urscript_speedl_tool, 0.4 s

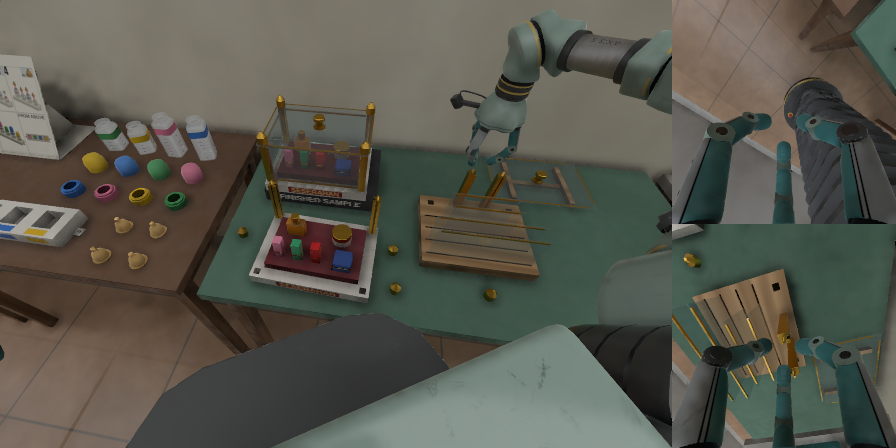R 335 434 542, 0 100 0, 81 0 59, 31, tips 0 -24 146, 20 12 146, -21 12 146. L -418 362 66, 0 100 0, 46 0 89, 34, tips 0 25 146, 21 -13 147, -22 -13 147. Base. Camera 634, 0 79 62, 100 0 0

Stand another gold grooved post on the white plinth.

speedl(in_tool([0.002, -0.002, 0.035, 0.00, 0.00, 0.04]), a=5) # right
rq_move(199) # right
set_thumb([0.000, 0.000, 0.000]) # right
set_index([0.000, 0.000, 0.000]) # right
set_middle([0.000, 0.000, 0.000]) # right
speedl(in_tool([0.000, 0.000, 0.000, 0.00, 0.00, 0.00]), a=5) # left
rq_move(194) # left
set_thumb([0.000, 0.000, 0.000]) # left
set_index([0.000, 0.000, 0.000]) # left
set_middle([0.000, 0.000, 0.000]) # left
set_base([0.000, 0.000, 0.000])
